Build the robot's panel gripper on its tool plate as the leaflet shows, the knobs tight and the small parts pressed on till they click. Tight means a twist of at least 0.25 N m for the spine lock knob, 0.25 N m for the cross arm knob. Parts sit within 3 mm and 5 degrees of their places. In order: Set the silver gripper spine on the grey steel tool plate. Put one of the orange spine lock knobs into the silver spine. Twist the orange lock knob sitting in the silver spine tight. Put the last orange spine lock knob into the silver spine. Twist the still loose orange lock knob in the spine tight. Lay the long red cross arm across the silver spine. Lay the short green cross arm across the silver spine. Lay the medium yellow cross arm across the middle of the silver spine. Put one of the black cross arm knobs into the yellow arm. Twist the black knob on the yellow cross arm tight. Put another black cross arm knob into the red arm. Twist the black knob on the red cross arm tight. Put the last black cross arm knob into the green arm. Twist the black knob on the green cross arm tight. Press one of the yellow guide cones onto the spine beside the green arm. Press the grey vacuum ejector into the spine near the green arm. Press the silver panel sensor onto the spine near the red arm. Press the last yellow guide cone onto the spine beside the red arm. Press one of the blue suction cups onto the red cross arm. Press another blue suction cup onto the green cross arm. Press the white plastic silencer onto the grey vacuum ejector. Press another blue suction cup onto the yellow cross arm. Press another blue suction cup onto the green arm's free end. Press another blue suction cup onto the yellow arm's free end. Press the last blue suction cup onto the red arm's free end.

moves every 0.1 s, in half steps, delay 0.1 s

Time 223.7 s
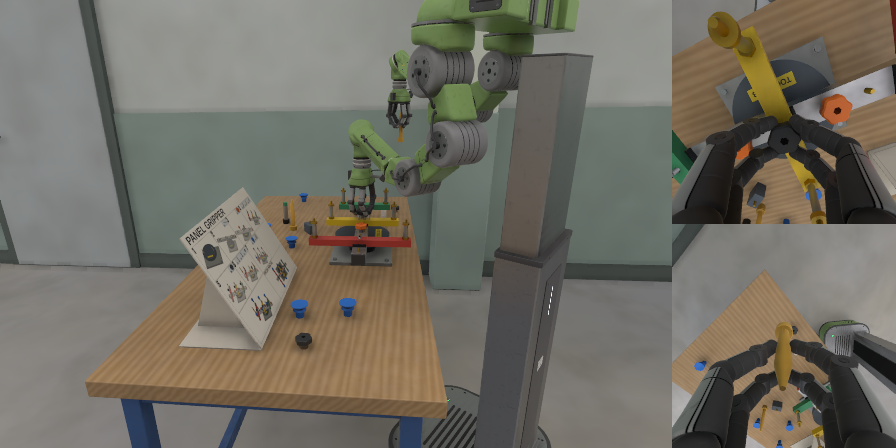C519 R568549712500600500571500429011t519487647i518513647m482506644r482494644e597507643 L521604587500600500432500427011t521512645i518485646m482488646r482514645e553559518

L499502496500616500500i504509497m504507497r504492498
L499502496500618500500i504509497m504507497r504492498
L499502496500618500500i504509497m504507497r504492497
L497502495502618501500i504509497m504507497r504492497
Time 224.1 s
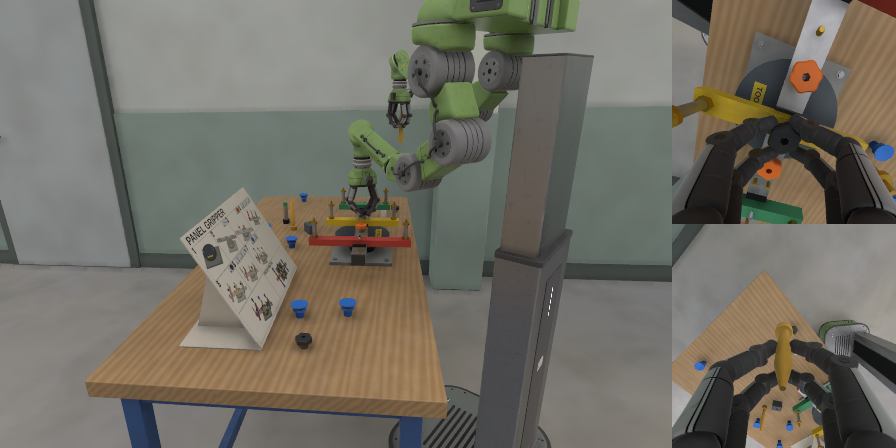C519 R568549712500600500571500429011t519487647i518513647m482506644r482494644e597507643 L521604587501600500400501490011t521512645i518485646m482488646r482514645e554556518

L497500495501618503500i504509497m504507497r504492497
L497500495501618503500i504510496m504507496r504492497
L497502495500616500500i504511496m504508496r504491497
L497500495500616500500t497495498i505511496m505509496r505491497
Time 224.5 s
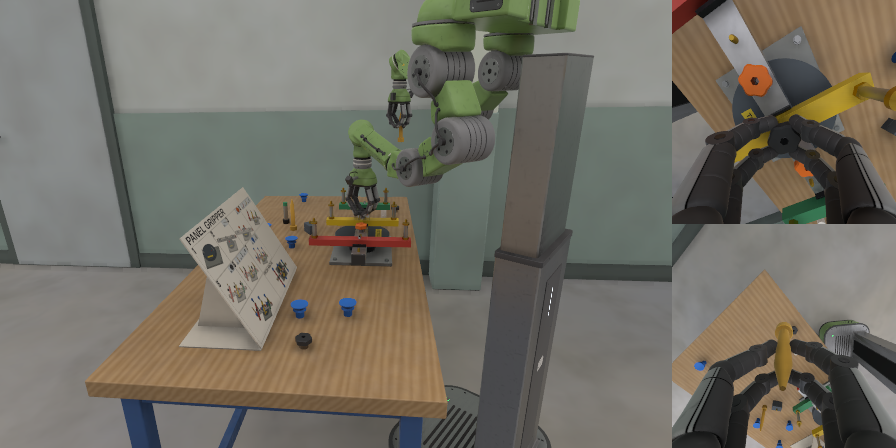C519 R568549712500600500571500429011t519487647i518513647m482506644r482494644e597507643 L522605587500600500434500575011t521512645i518485645m482487645r482514645e554552517

L497500497502616501500t497494497i505512496m505510496r505489496e499496502
L497500497502618501500i505513495m505511496r505488496
L497500497502618501500i505513495m505511495r505489496
L499500497499618502500i505513495m505511495r505488495
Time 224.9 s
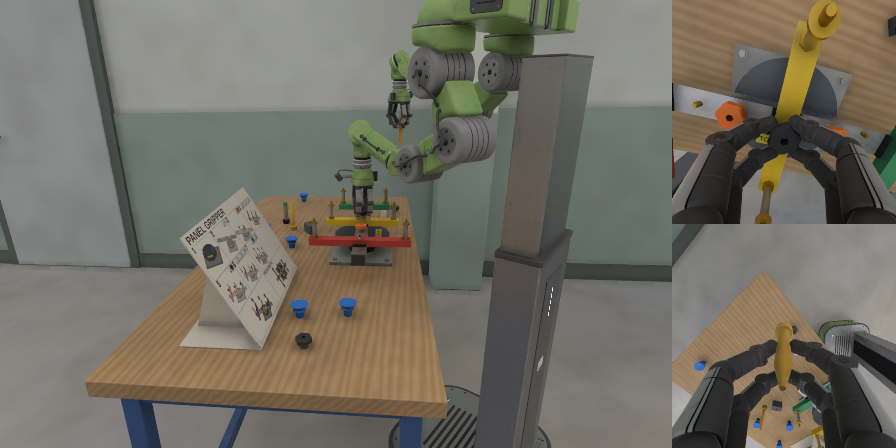C519 R568549712500600500571500429011t519487647i518513647m482506644r482494644e597507643 L521605586500600500510500599011t521512645i518485645m482488645r482514645e554550517

L499500497500618500500t497493497i505513495m505511495r505488495
L499500497502616501500i505513495m505511495r505488495
L499500497502618501500i505514495m505511495r505487495
L499500497502608501500i505514495m505512495r505487495
